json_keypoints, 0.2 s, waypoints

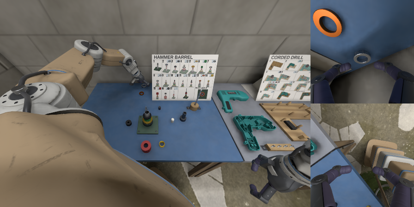R 342 -158 100, 0 0 -100, -99 -12 0, 46, tips 0 -32 130, 0 31 131. L 522 585 20, 47 4 -88, -8 100 0, 51, tips 0 34 133, 0 -33 132. Base. Head 43 48. Camera 78 56 542, 49 46 -74, 68 -74 0
{"right": {"points": [342.1, -157.5, 219.8, 374.5, -153.5, 99.8, 309.3, -161.5, 99.9], "thumb": [0.0, -31.5, 129.7], "index": [0.0, 30.8, 130.5]}, "left": {"points": [466.1, 581.1, 126.3, 519.3, 620.8, 20.2, 524.9, 550.1, 20.2], "thumb": [0.0, 34.4, 132.6], "index": [0.0, -33.1, 132.4]}, "base": [0.0, 0.0, 0.000], "head": [0.744, 0.832]}

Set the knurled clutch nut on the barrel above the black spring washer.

{"right": {"points": [342.0, -158.6, 219.9, 374.2, -153.1, 99.9, 309.1, -161.1, 100.0], "thumb": [0.0, -31.4, 129.8], "index": [0.0, 30.9, 130.4]}, "left": {"points": [464.7, 581.0, 113.0, 517.9, 621.4, 6.9, 523.7, 549.5, 7.0], "thumb": [0.0, 34.9, 132.9], "index": [0.0, -33.1, 132.3]}, "head": [0.742, 0.833]}
